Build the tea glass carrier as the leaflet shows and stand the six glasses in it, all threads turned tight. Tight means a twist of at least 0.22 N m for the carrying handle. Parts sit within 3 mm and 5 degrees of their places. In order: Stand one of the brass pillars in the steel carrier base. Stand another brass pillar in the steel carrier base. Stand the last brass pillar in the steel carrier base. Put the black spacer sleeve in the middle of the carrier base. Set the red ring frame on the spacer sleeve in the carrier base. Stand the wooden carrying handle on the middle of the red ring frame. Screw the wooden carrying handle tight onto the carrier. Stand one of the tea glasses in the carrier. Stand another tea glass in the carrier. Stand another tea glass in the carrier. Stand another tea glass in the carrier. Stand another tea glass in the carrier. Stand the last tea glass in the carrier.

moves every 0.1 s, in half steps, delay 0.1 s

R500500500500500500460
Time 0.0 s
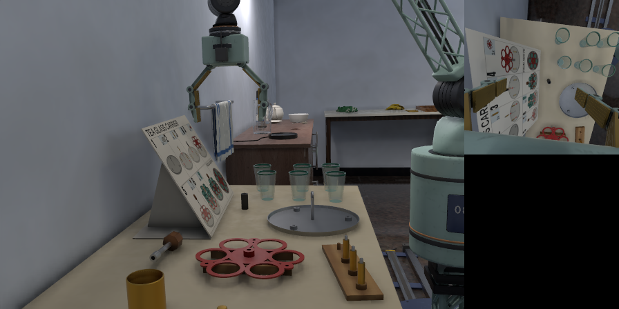C509 R497527570500600500598500478176e595378584

R504502493500500500460
R509504482500500500460
R518510461500498500500
R530516437500496500460
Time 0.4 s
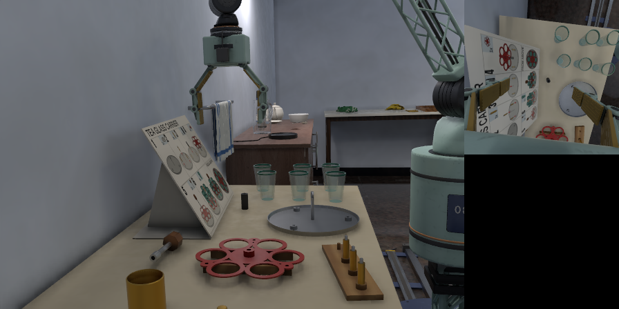C509 R499528566500600500598500479150e596378582

R538520419500496500460
R543520410500496500460
R544522406498496500460
R546522404498496500460
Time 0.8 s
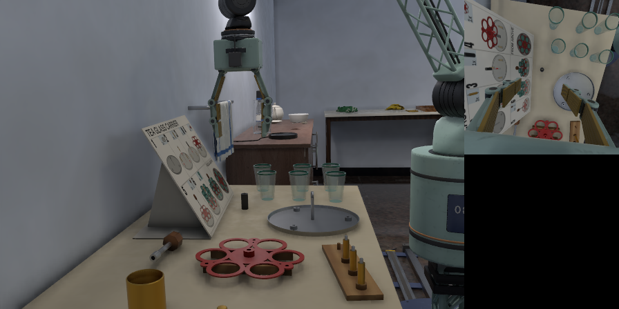C509 R506532550499600501598501481107e598377575

R546522404498494500460
R547522402498494500460
R546524404497496497465
R544524404497496497500
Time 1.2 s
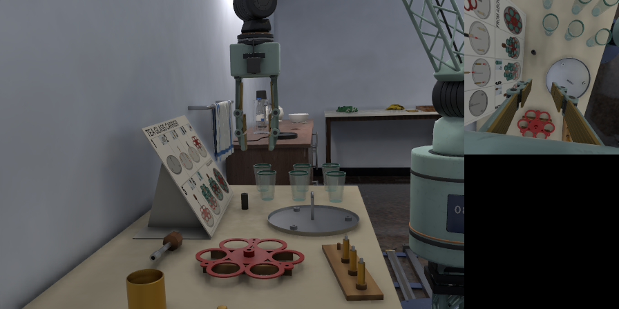C509 R517537529499600502599501485049e601378564

R544524404496496499500
R546522404496494499500
R544522404
R544522404496496499500
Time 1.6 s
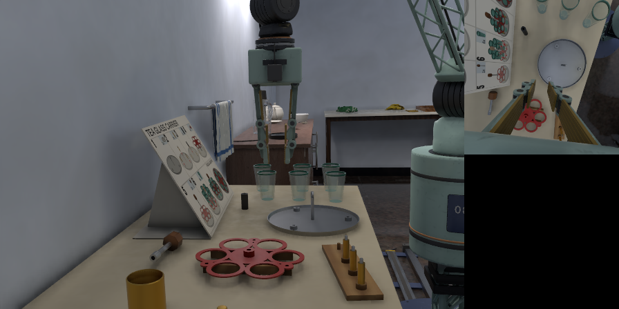C509 R526542508499600502599501488036e603379553

R546522404496496499500
R546522404497496497500
R544524404497494497500
R544524404
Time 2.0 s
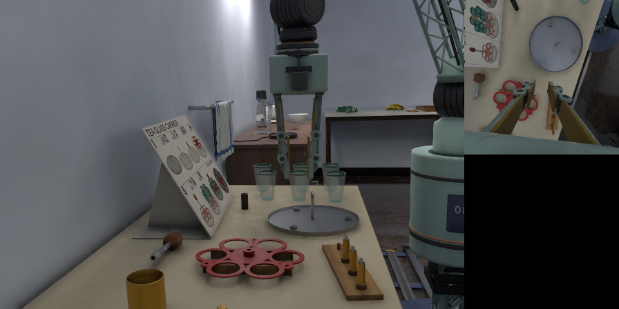C509 R536547487500600502600501491036e606383541

R544524404496496499500
R544524404496494499500
R544522406
R543524408496496499500
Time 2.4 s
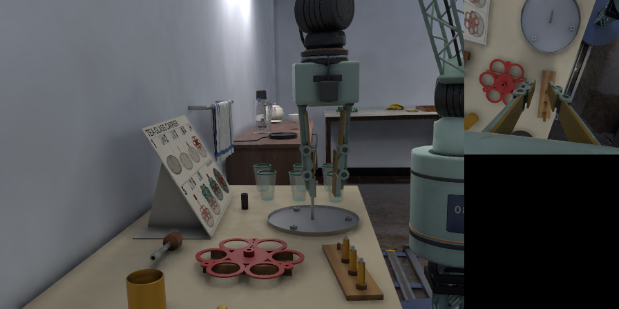C509 R547553464500600502600501495036e609389524

R535528424
R523534450496498499500
R509532473
R504528491
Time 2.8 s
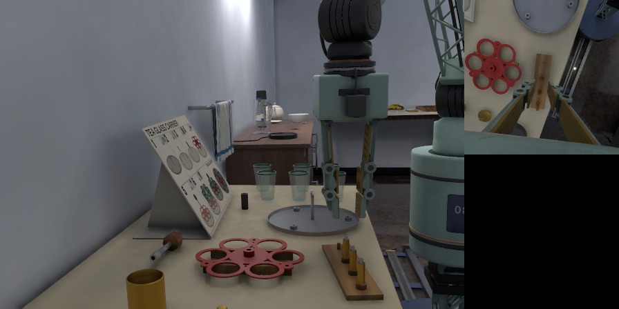C509 R553559451500600502600500497036e610394515

R500520498
R498512500
R498508500
hold
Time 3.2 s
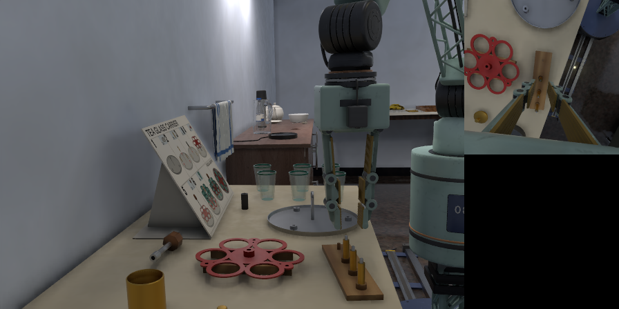C509 R553563451500600501600500497036e609395514

R500502500
hold
hold
R499508506
R495518511
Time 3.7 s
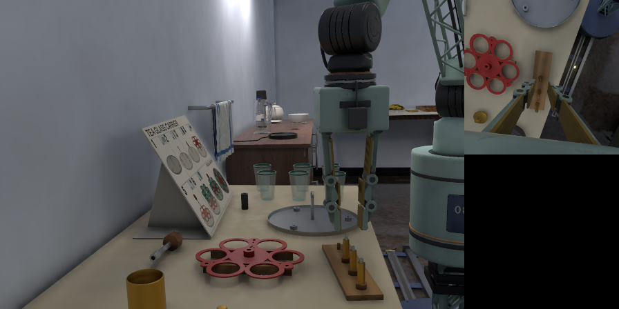C509 R553563451500600500600500497036e608396514

R495534511
R498544508
R499546504
R500538502
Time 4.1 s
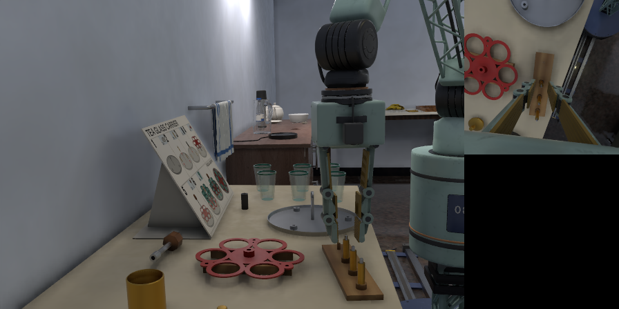C509 R552572453500600500600500497036e604400512

R500528500
R500520500
R500508500
hold
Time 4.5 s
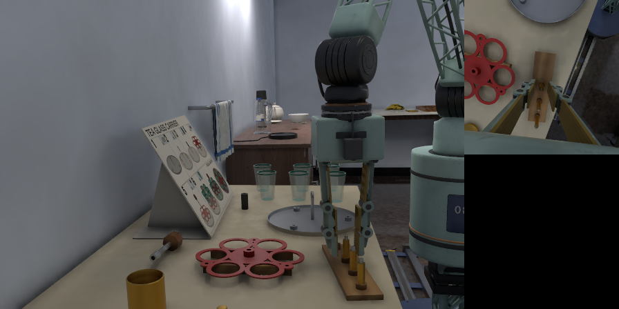C509 R552577453500600500600500497036e603402510

hold
R500500500500498500464
hold
hold
hold
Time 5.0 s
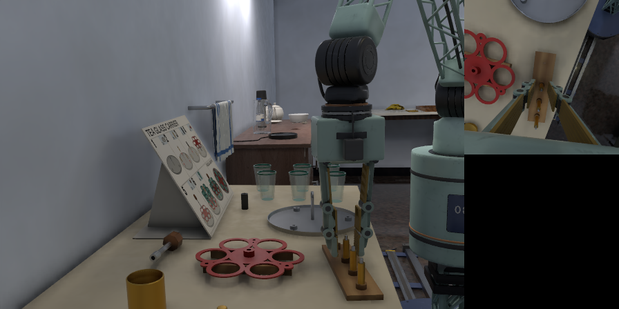C509 R552577453500600500600500498033e603402510

hold
hold
hold
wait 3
R500486500
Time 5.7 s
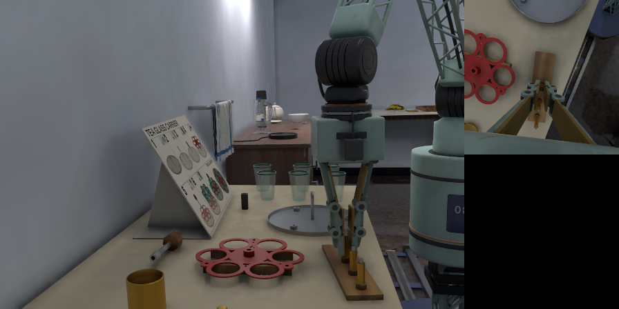C509 R552577453500600500600500498010e603402510

R499472504
R493460521
R486460542
R476470572
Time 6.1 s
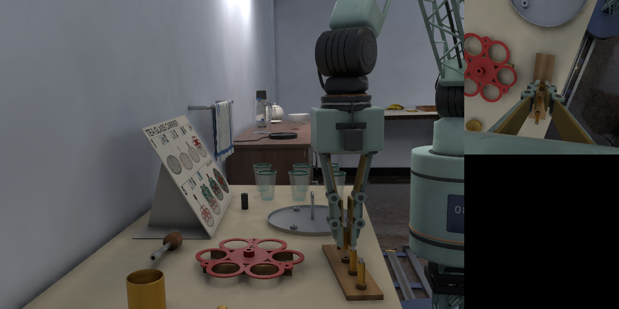C509 R552572455499600500600501498010e604399513

R470484596
R466494605
R466492605
R464492604
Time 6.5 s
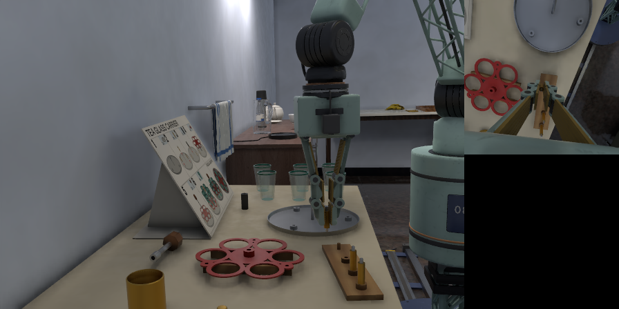C509 R546567474500600499600500498010e602392526

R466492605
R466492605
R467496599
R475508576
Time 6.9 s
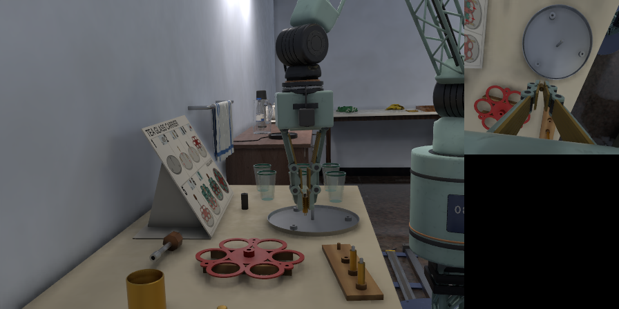C509 R538566497500600498600500498010e598388539

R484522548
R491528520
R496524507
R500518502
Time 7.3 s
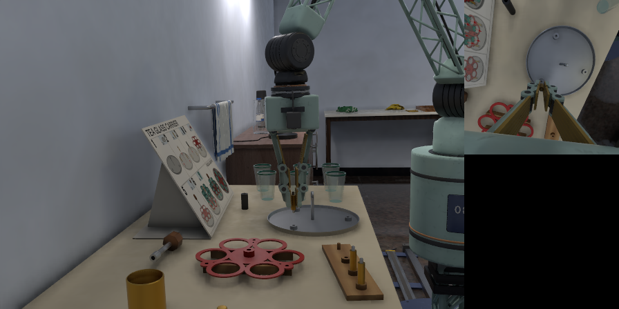C509 R534569508501600499600499498010e593389545

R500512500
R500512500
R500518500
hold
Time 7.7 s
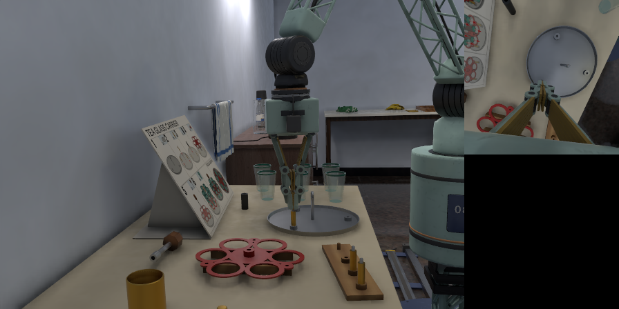C509 R534570509500600500600500498000e593389544

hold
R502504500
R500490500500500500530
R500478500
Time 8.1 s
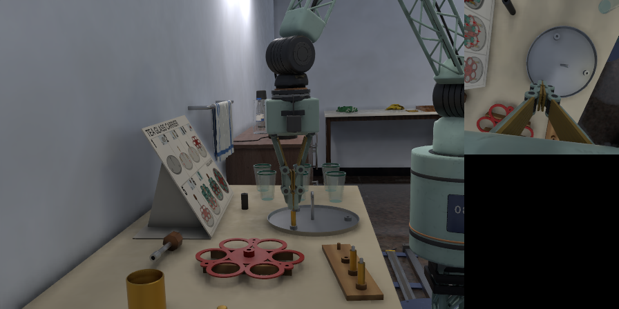C509 R534570509500600500600500498000e593389544

R500472500
R500480500
R500488500
hold
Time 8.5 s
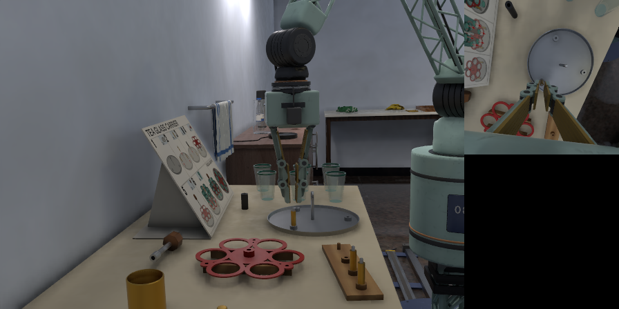C509 R534565509500600500600500498020e596387546

hold
hold
R503498488
R507496473
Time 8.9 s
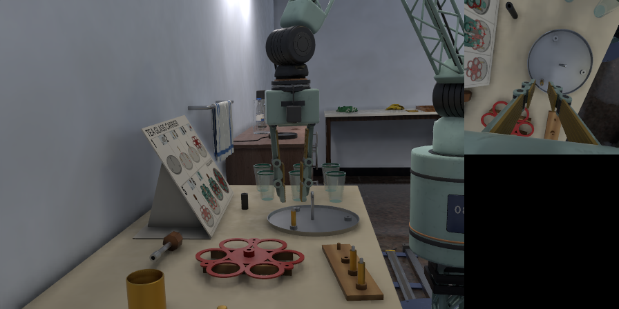C509 R534565509500600500600500498036e596386546

R513494448
R518492426
R524490411
R526488403
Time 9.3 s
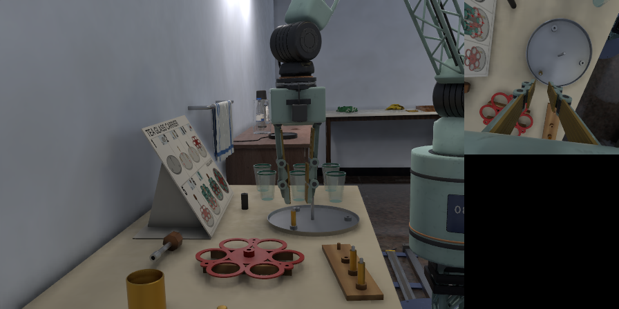C509 R537563498500600500600500498036e598387540

R527488399498500500500
R525488397
R525488397
R527488398
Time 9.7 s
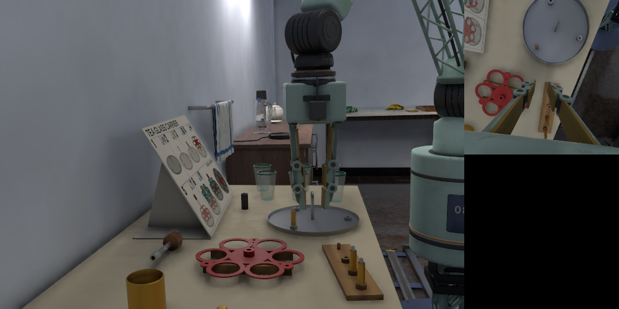C509 R542560477499600501600501497036e603390529

R525490399
R525490399
R524490403
R524496411
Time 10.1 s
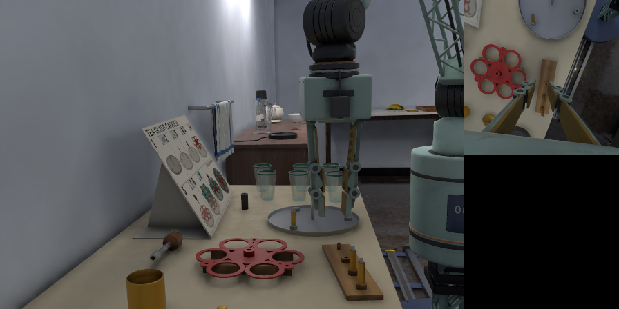C509 R549558452500600502600500497036e608395515

R516508436
R509522465
R501526486
R501522496
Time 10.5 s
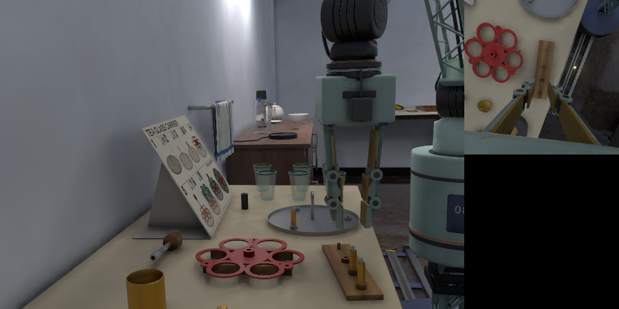C509 R552559440500600502600500498036e609399509

R500516502
R500510502
R500506502
R500504500
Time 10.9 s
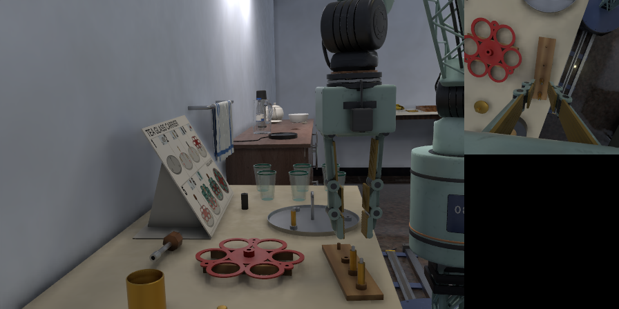C509 R552563440500600500600500498036e608400508

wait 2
R500500500
hold
R500502500
R500508500
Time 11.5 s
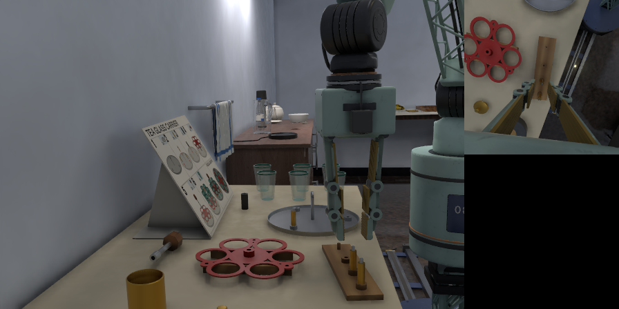C509 R552564440500600500600500498036e608401508

R500518500
R500534500
R500544500
R500544500
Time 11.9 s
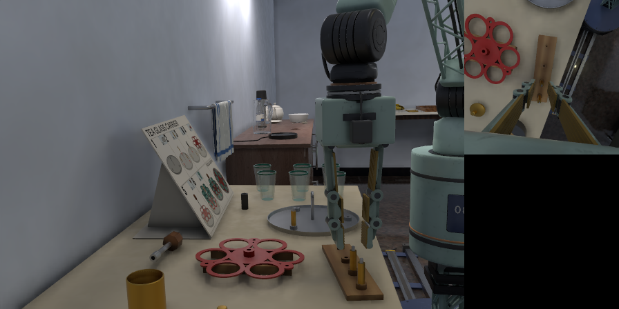C509 R552569440500600500600500498036e606403506

R500536500
R500526500
R500518500
hold
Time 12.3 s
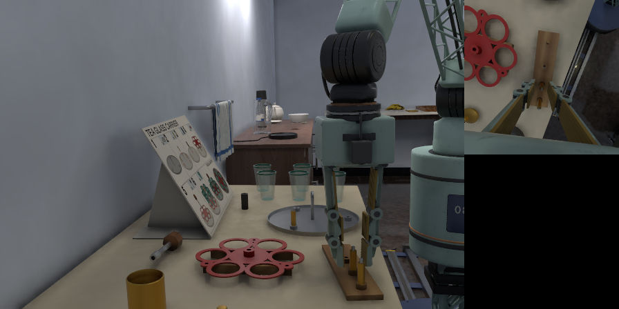C509 R552576440500600500600500498036e604407503

R500504500
hold
R500500500500500500464
hold
hold
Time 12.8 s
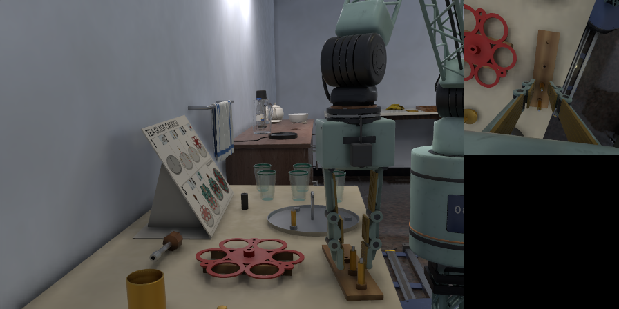C509 R552577440500600500600500498036e603407503

hold
hold
hold
hold
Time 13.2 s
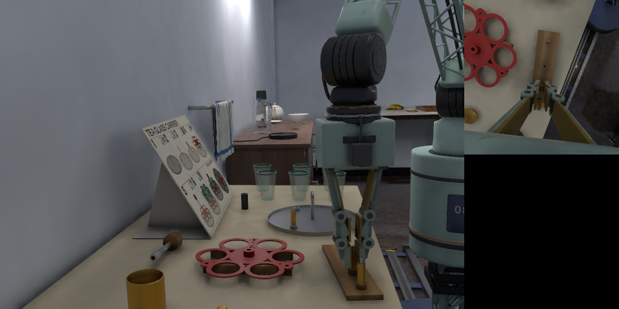C509 R552577439500600500600500498010e603407503

hold
R500488500
R500470502
R500446508
R499434520
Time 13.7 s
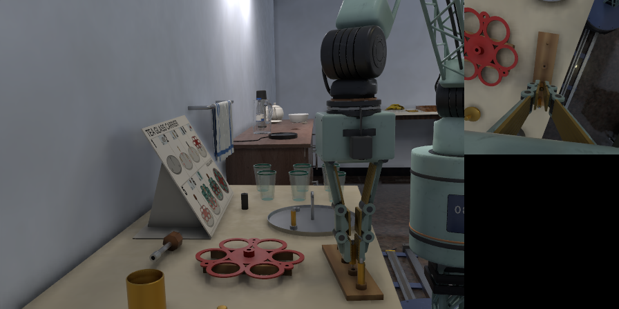C509 R552573440500600500600500498010e604406504

R496434549
R492448576
R490468599
R488486608
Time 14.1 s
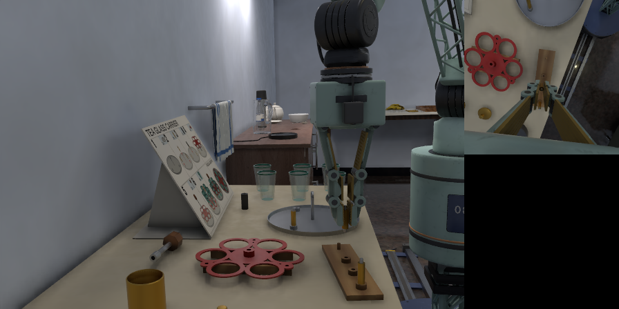C509 R550560452499600499600501498010e608395515

R487496610
R489496611
R489496611
R489496611
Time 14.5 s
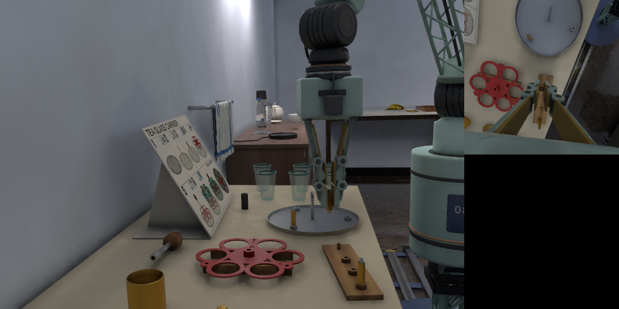C509 R548559476500600498600500498010e607387529

R489496611
R489496611
R489496611
R487496610
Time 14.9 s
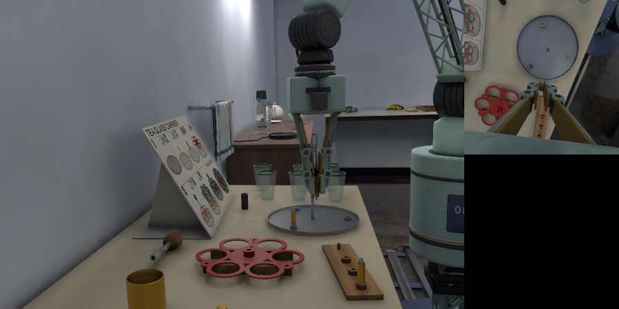C509 R546558500500600498600500498010e606382543

R489496613
R487496610
R487498610
R488504608
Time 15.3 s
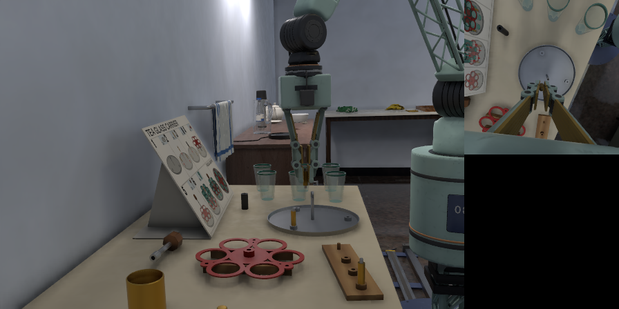C509 R543557524500600498600500498010e605377556

R491520597
R491540578
R494552550
R496550526
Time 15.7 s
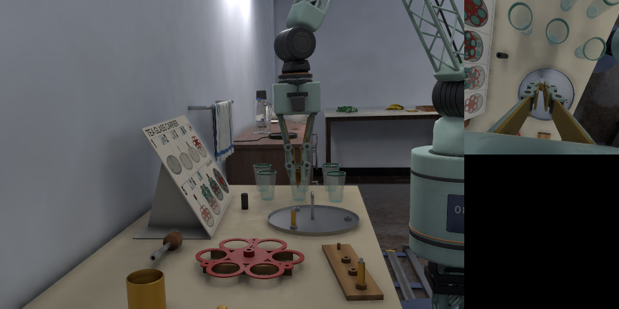C509 R542563543500600498600500497010e601377566

R500542510
R500532502
R500520500
R500512500
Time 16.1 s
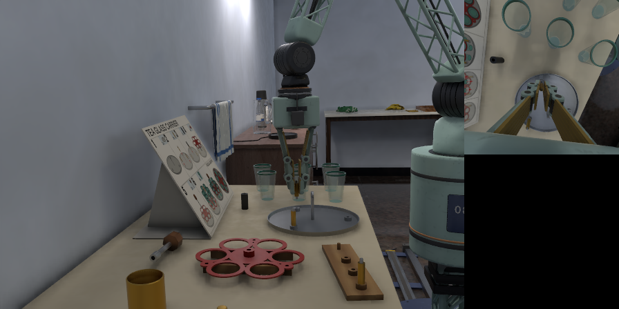C509 R541571546500600500600500498010e594382565

R500506500
R498504500
hold
hold
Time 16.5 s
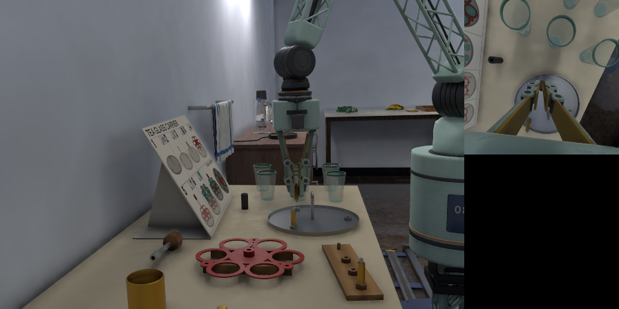C509 R541572546500600500600500498010e593383564

R500508500
R500518500
R498524500
R500522500
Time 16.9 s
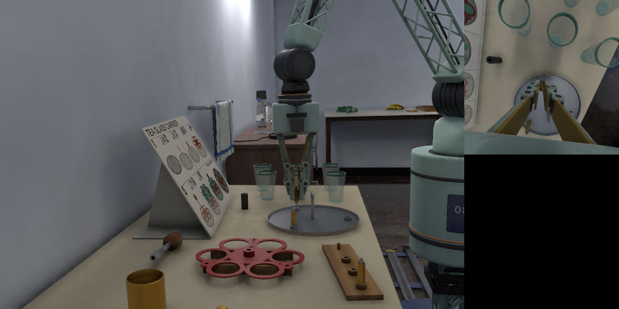C509 R541575546500600500600500498010e591384564

R500518500
R500512500
R500508500
hold
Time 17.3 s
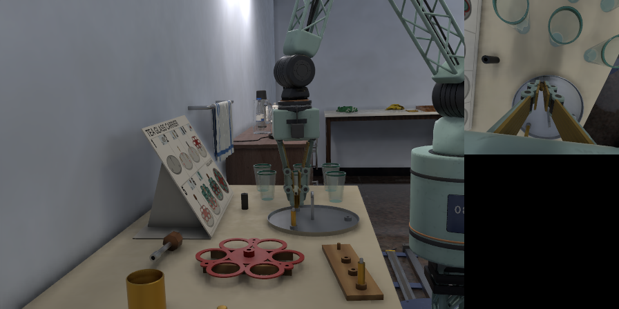C509 R541578545500600500600500498010e588386563

hold
R500502500500500500526
hold
hold
hold
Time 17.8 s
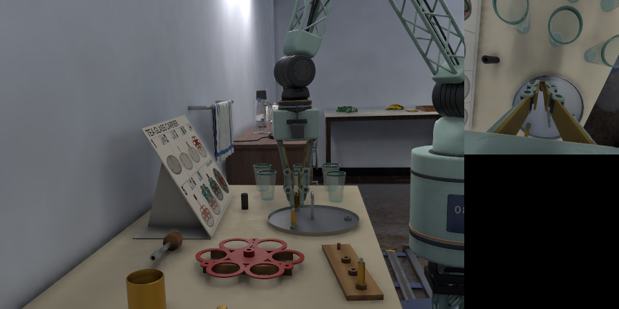C509 R541578545500600500600500497017e588387563

hold
hold
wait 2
R500486500
R500470500
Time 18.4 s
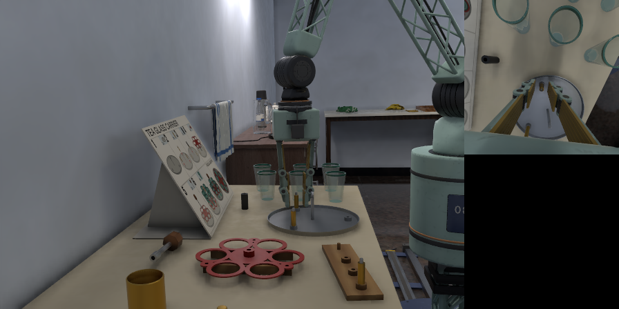C509 R541578545500600500600500497036e588387562

R502444499
R500426492
R502424466
R504442435
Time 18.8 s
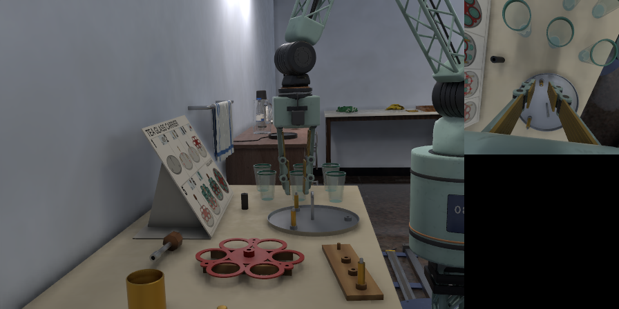C509 R541567545499600500600501498036e597380565

R508470409
R509488395
R509500389499500498500
R511500387
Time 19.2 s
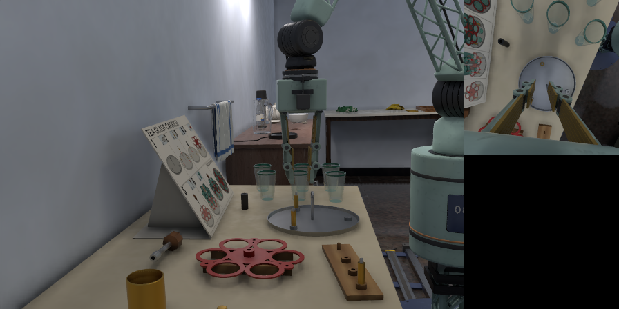C509 R543559527499600501600501497036e604378558

R511500387
R511498387
R509498389
R509498389
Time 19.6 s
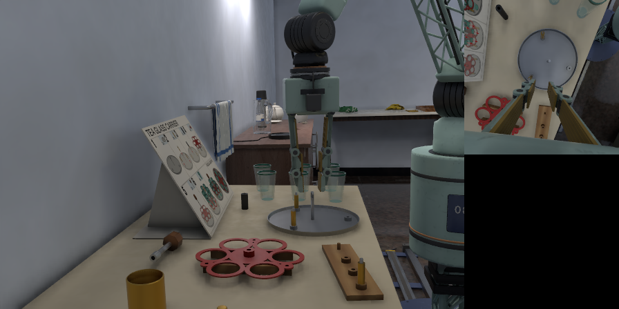C509 R545558503500600502600500497036e605381544

R509498387
R511500389
R511500389
R511498389
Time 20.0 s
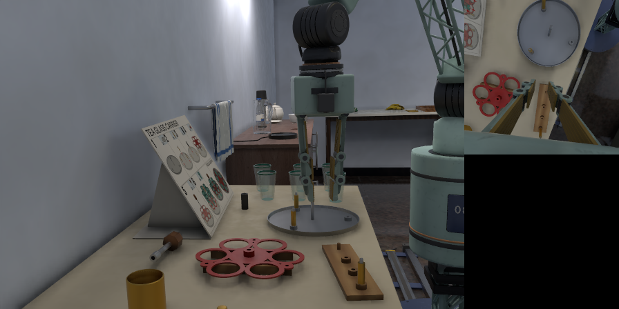C509 R547557480500600502600500497036e607386531

R509500387
R509500387
R509500389
R511500389
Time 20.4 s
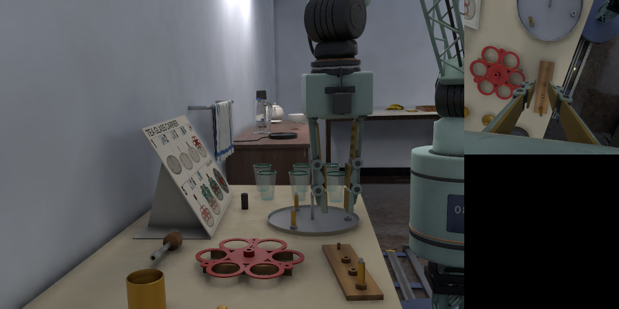C509 R549557456500600502600500497036e608393519

R511500389
R509502395
R505514423
R503528453
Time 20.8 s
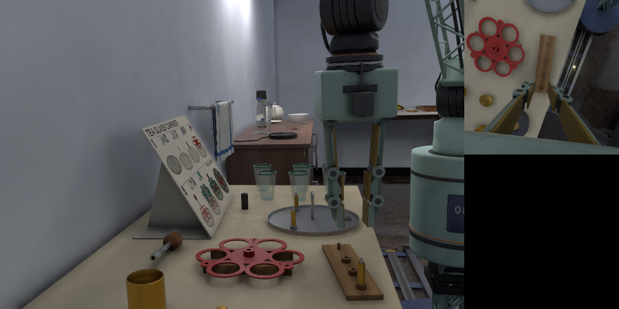C509 R551556432500600502600500497036e609401506

R501530478
R500524492
R500516498
R500512500
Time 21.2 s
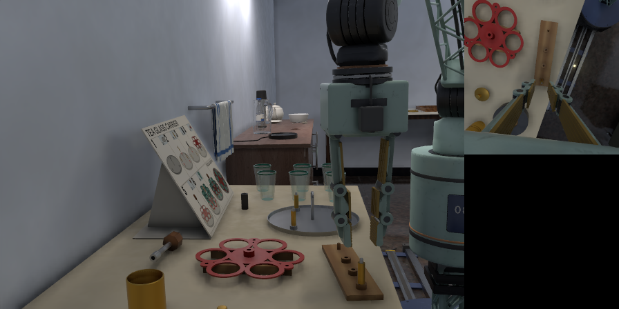C509 R551562426500600501600500497036e608406501

R500508500
R500506500
hold
hold
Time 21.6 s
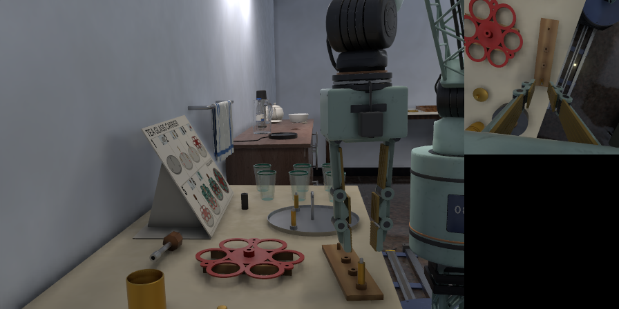C509 R551564426500600500600500497036e607407500

hold
R500508500
R500520500
R500536500
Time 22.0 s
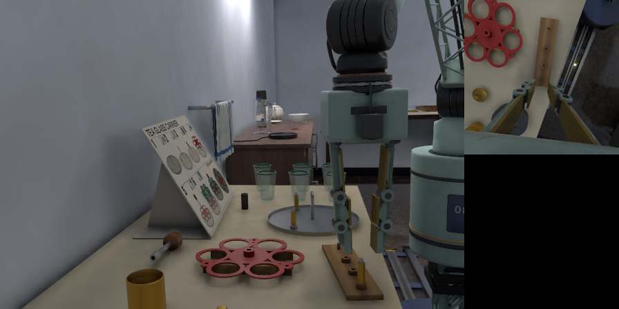C509 R551565426500600500600500497036e607407500

R500544500
R500542500
R500534500
R500526500
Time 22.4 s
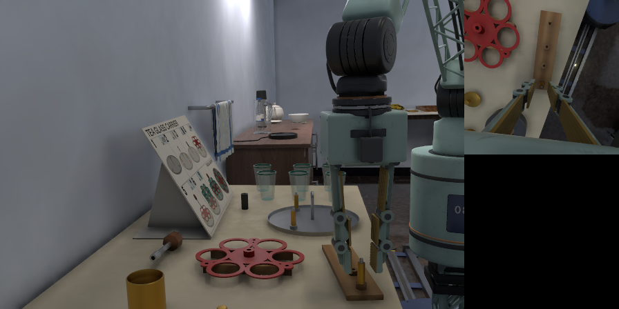C509 R551573426501600500600499497036e605411497

R500520500
hold
hold
R500500500
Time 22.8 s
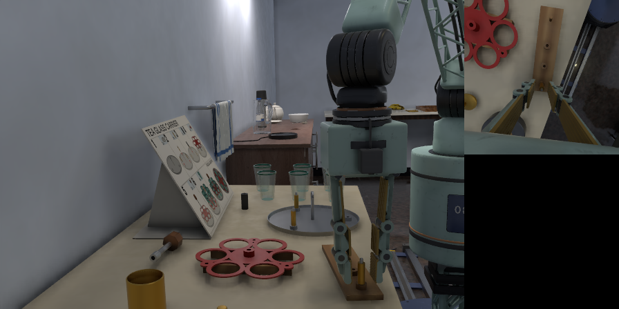C509 R551577426500600500600500497036e604414496

R500500500500500500463
hold
hold
hold
